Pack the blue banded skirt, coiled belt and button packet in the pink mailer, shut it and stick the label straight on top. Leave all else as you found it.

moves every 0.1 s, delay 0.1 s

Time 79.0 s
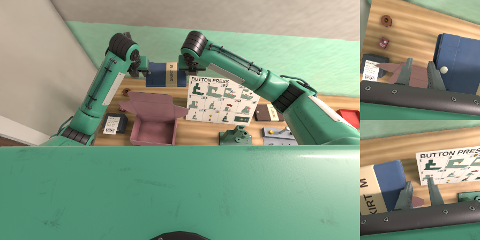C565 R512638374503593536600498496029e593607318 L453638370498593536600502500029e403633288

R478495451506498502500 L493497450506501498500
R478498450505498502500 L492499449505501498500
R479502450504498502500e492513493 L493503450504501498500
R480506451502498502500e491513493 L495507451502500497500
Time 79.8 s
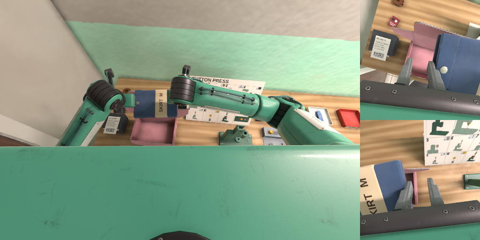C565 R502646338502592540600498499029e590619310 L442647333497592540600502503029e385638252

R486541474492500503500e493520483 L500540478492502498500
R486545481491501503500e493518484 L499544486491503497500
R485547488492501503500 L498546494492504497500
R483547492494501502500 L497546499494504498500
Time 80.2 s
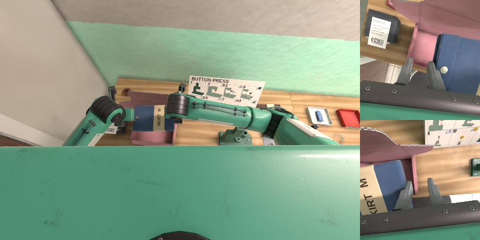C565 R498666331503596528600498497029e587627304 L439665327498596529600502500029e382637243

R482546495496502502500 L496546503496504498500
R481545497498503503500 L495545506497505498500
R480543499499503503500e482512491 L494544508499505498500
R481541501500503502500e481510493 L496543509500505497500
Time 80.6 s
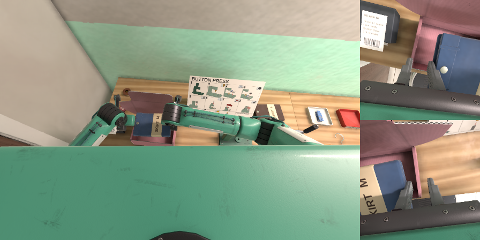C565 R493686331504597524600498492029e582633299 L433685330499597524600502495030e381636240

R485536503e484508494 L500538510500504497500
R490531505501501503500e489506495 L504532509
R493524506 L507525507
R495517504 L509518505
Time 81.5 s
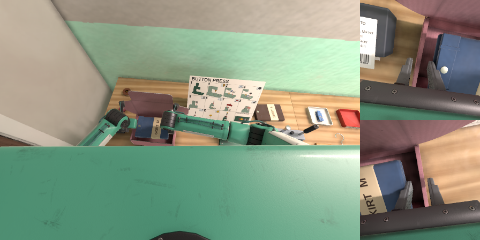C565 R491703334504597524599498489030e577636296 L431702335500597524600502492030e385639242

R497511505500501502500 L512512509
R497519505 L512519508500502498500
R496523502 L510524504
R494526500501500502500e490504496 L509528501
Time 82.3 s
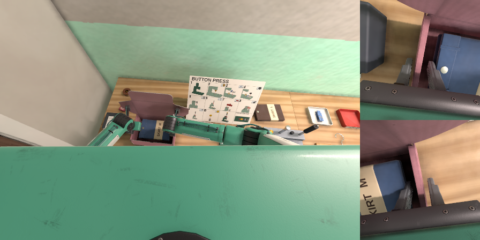C565 R492722337505597524599498487030e571639292 L432722339501597524599502490030e392643245

R494513498 L508514499
R493509498 L508510499
R494507498 L507509498
R497507498 L506505499
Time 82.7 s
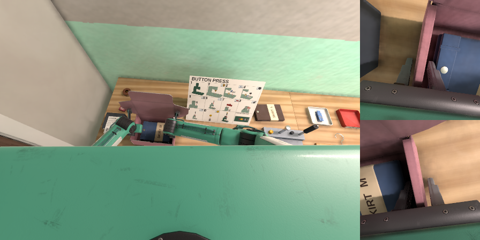C565 R492727337505597524599498487030e569639292 L432728339501597524599502490030e394644246

R499507498 L504504499
R502507498 L500503500
R505507498 L497503501
R506507498
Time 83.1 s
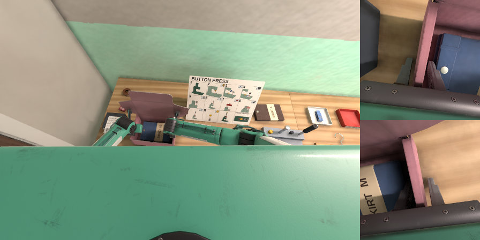C565 R492728337504597523599499487031e569639292 L431728339501597523599502490031e394644247

hold
hold
hold
R505498496 L499495498
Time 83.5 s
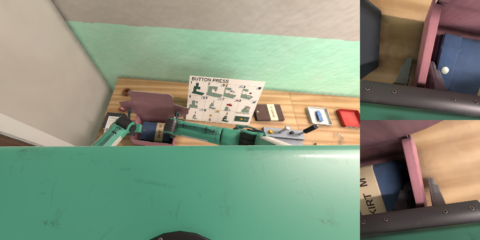C565 R492728337504597522599499486032e569639292 L431728339501597523599501490032e394643247

R505487493 L499487496
R503476491e517497502 L500477493501501499500
R500465490e516494505 L500470491
R499463489e513494505 L500468491
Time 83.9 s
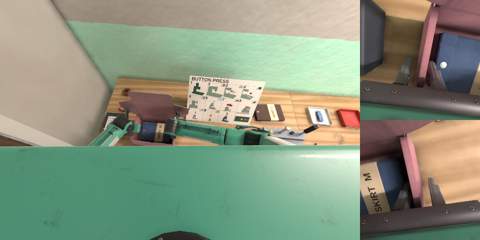C565 R493718333503597524599500487032e575638292 L431720336502597524599500489032e389641243

R501463490 L500468491
R505464492500499500500 L500468492
R512465493501498500500 L498468494499499500500
R526468495501497500500 L495467497499497501500
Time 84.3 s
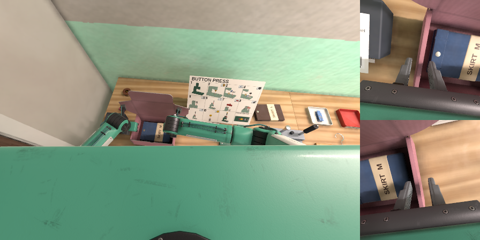C565 R495703330503597525599500489032e582636293 L430707334503597524599500490032e384638240

R541471497502496500500e544485502 L491465500499494502500
R550473499503495500500 L484468507498491502500
R551473500503494500500 L477473516497489501500
R550473500502494500500 L470481523498487500500
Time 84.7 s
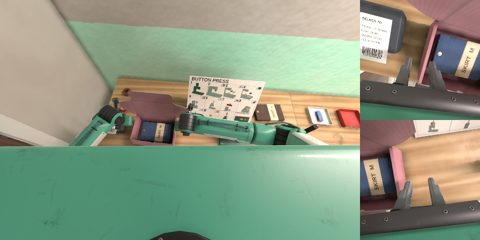C565 R513691330500596529600501496032e602629292 L423693337498598521600502502032e381636243

R550473500502494500500e551472492 L465488528498486499500
R550473499503494500500e550469490 L464493530498485498500
R550473499503494500500e549467487 L464494531499485498500
R550473499502494500500e547465484 L466495532499485499500
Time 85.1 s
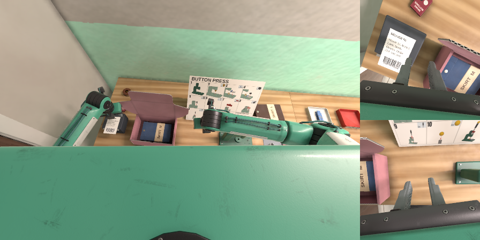C565 R537678330497594533600501506032e625616287 L406690351496598517597500526032e381635251

R550473499502494500500e545462481 L468496533499485500500
R548474499503495500500e542461478 L472497533498486501500
R544476499503495500500e536462477 L477499531498487502500
R534482499502496500500e526470481 L484499525499490502500
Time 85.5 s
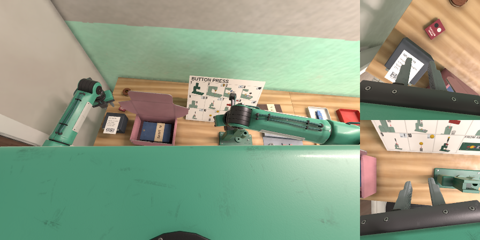C565 R556667330494593536599500514032e642600278 L395689365491599513590502544032e384634264

R523488499e516479488 L490499517500493501500
R511493499500499499500 L495499507
L498499502500499501500
L499500499
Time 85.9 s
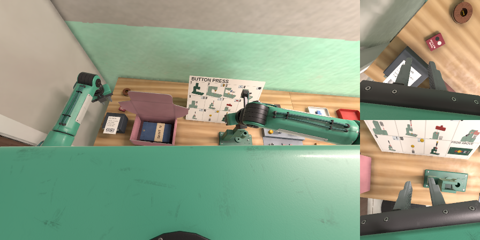C565 R561665330494593536599500516032e647594275 L393689369490599512587503548032e385634269

R499500499
hold
hold
R500500499 L499499498
hold
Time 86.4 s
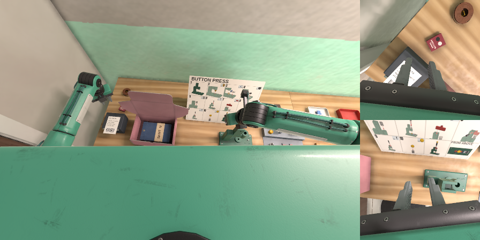C565 R560665330494593536599500516032e647594275 L393689368489599512587503548032e385634269

R499500499
hold
hold
hold
B503500498
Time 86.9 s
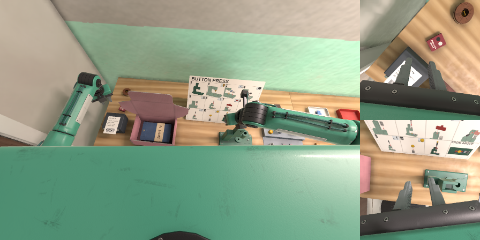C565 R560665330494593536599500516032e647595275 L393689368489599512587503548032e385634269

B513500494
B526501488
B538501483
B546501479
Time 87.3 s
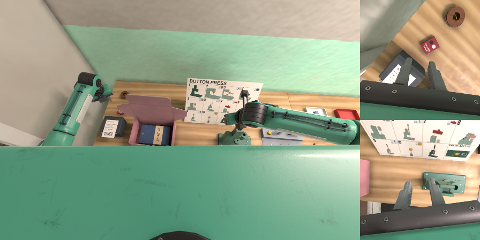C564 R560665331495593537599500516032e647595277 L393689370490599513587503548032e386634272

B550501478
B547501478
B540501481
B529500486
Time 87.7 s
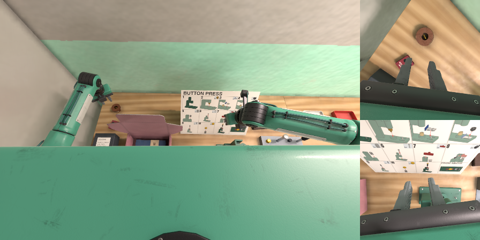C565 R560666329495593536599500516032e647594273 L393690367489599512587504548032e386634267

B515500493
hold
hold
R499499497501500500500
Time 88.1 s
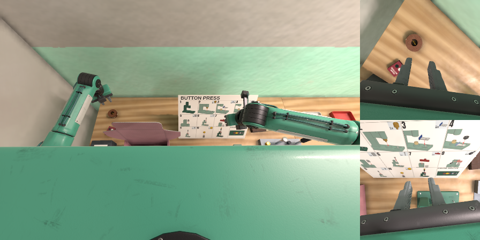C565 R560665329494593536599500516032e647594274 L393689368489599512587503548032e385634268

R500500501
hold
hold
hold
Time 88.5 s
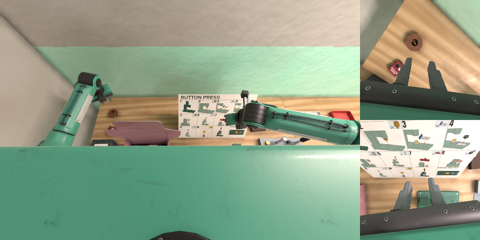C565 R560665330494593537599500516032e647595274 L393689368489599512587503548032e386634269

hold
hold
hold
L500505501502501501540
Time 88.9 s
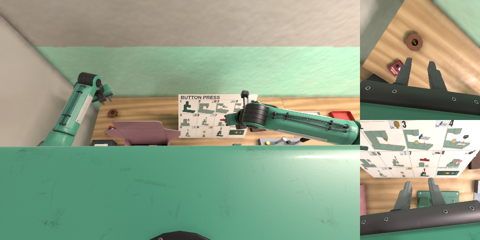C565 R560665330494593537599500516032e647595275 L393689368489599512587503548032e385634269

L499513503504502503540
L495523504507504505540
L491529506510506505529
L487534506512508503500
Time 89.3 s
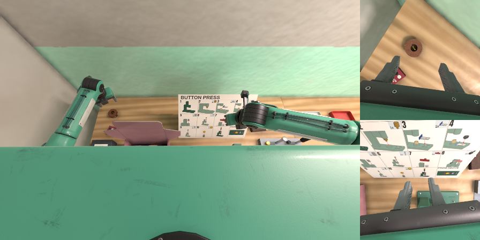C565 R560665330494593537599500516032e647595274 L391698370485596522590504544089e386635266

L485536506512509501500
L488536505508506500500
L494534504504503500500
L498525504
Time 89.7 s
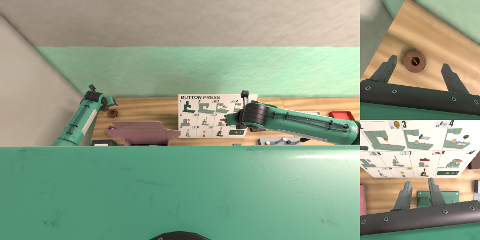C565 R560665330494593537599500516032e647595275 L386714373487593534593500536089e388637265

L500517502
L500508500
L500502499
hold
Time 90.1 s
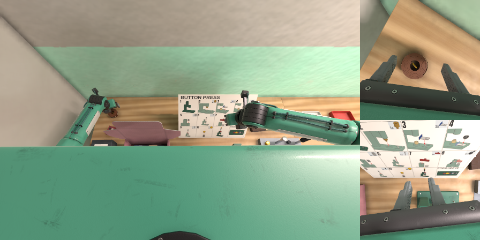C565 R560665330494593537599500516032e647595274 L386719374487593535594500535089e390638266

hold
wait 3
L500499500
hold
hold
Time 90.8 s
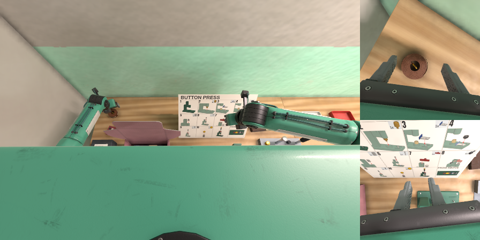C565 R560665330494593537599500516032e647595275 L386719374487593535594500535089e390638267

hold
L499506493
L497513488
L497519490
L497521496
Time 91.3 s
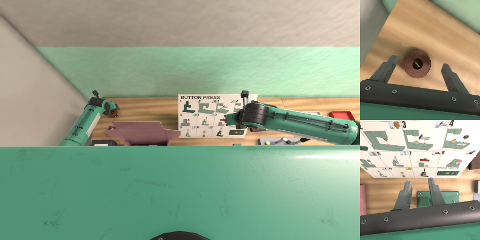C565 R560665330494593537599500516032e647595275 L385724371487593535594500535089e391639265

L499519500
L499513501
L500506500
hold
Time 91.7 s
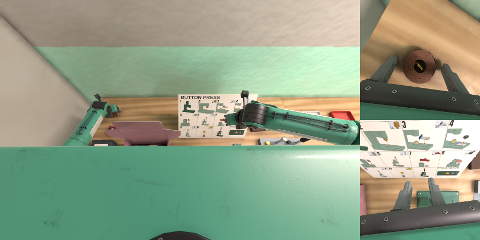C565 R560665330494593537599500516032e647595274 L385730371487593535594500535089e394639268

hold
hold
hold
hold
L500499500500500500494
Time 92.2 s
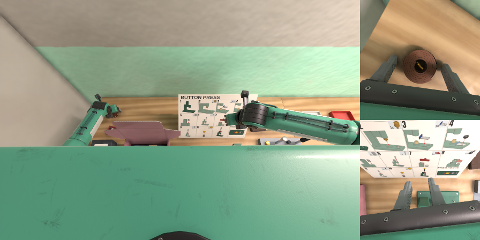C565 R560665330494593537599500516032e647595275 L385730371487593535594500535089e394639268

hold
L500499499500500500494
hold
L500499499500500500494
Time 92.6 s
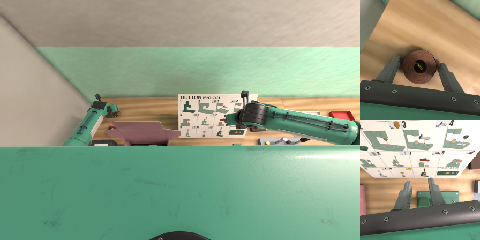C565 R560665330494593537599500516032e647595275 L385730371487593534594500535077e394639268

hold
L500499499500500500494
hold
L500499499501500500494
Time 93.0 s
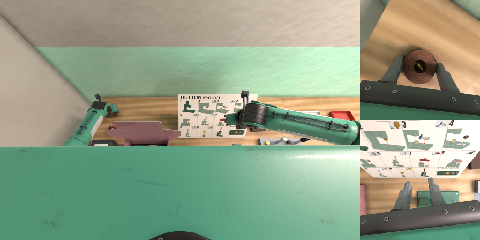C565 R560665330494593537599500516032e647595275 L385730371487593534594500535062e394639268

hold
L500499499500500500500
hold
L500499499500500500494
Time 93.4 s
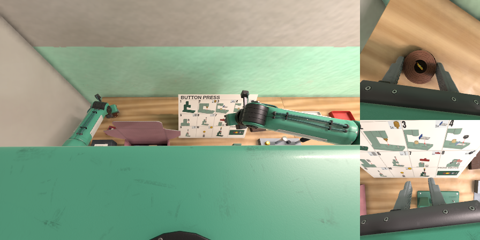C565 R560665330494593537599500516032e647595274 L385730371487593535594500535062e394639268

hold
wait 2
L500490499
L500480499
L501470498501498499500
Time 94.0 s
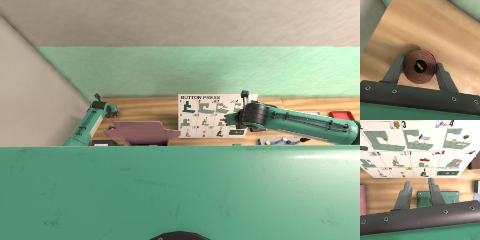C565 R560665330494593537599500516032e647595274 L385726371487593535594500535062e392639266

L502464496502496497500
L503457493504492495500e485497480
L506452490506488494500
L506450486508485493500
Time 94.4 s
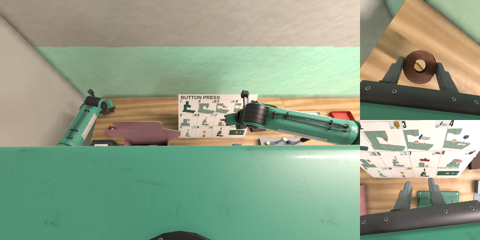C565 R560665330494593537599500516032e647595274 L386709369488592538589493546062e386638257

L505450482508485492500
L502452475508486492500
L501455468508487493500
L500461460508489494500
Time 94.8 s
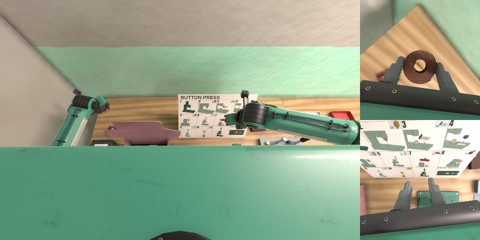C565 R560665330494593537599500516032e647595275 L388689359489588547576477561062e384638241

L499467456507492494500
L499473452506495495500
L500478449506497497500e495486443
L502484447506500498500
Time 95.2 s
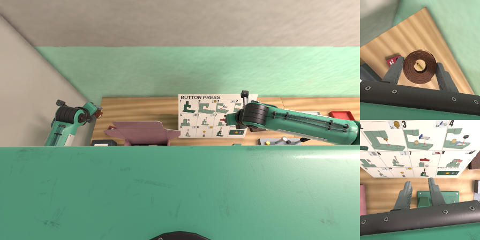C565 R560665330494593537599500516032e647595275 L388677340490584554568466565062e382634218

L506489446505503499500
L511493446503506501500
L517496447503509502500
L524499451502512503500
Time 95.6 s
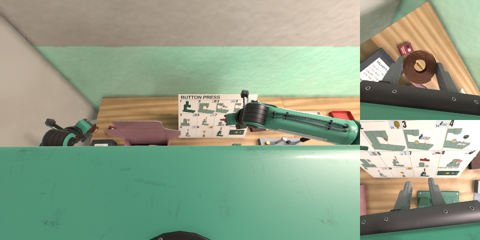C565 R560665330494593537599500516032e647595275 L393673315496580560575463555062e382624193

L530502454501514504500
L537505460500516505500e500474471
L542508466499517505500
L544509474498518506500
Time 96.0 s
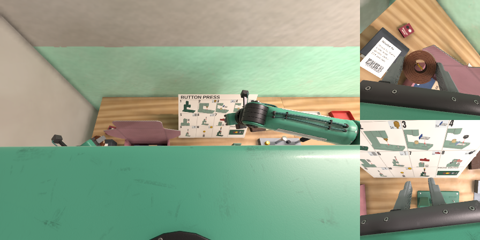C565 R560665331494593537599500516032e647595276 L407675301503580560587468538062e383613179

L546510480497518506500
L547511486497518507500
L547512490497517507500
L547513493496517507500
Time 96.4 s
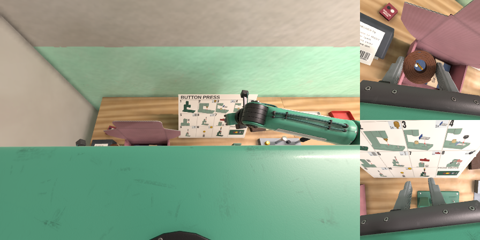C565 R560665331494593537599500516032e647595275 L429681294510584554597480513062e386617180

L547515496495517507500
L545517499495516507500
L544519501494516508500
L542522502494516508500
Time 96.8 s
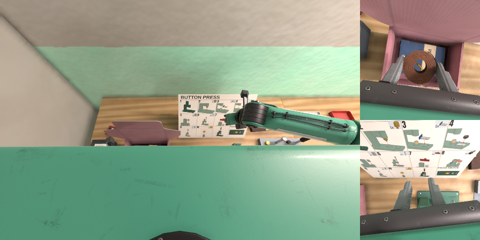C565 R560665331494593537599500516032e647595275 L449688294512589544599492490062e391628190

L539525503494515508500
L531529503494513507500
L523531504496509505500
L512527503498505503500
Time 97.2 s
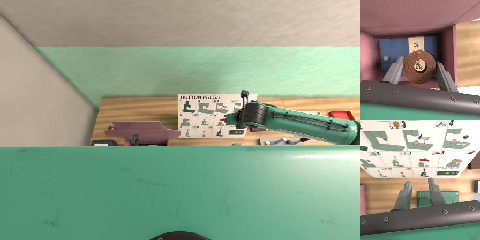C565 R560665330494593537599500516032e646595275 L461701296510593536597500474062e399639201

L504520502
L500511500
hold
hold
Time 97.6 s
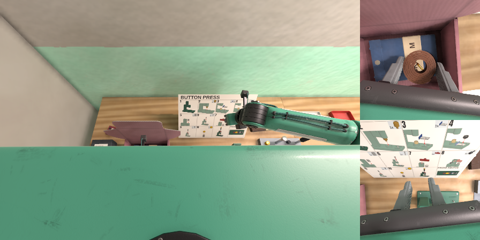C565 R560665330494593537599500516032e647595275 L461705297510593536596501473062e401640203

hold
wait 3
L498500499
hold
hold
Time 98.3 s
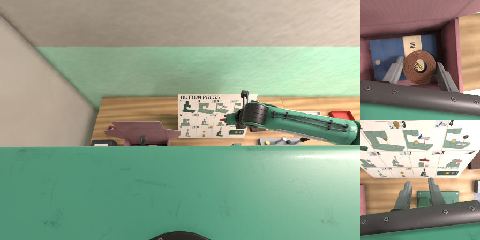C565 R560665330494593537599500516032e647595275 L461705297510593536596501473062e401640203

hold
L500505500
L500513501
L501520503
L501523503
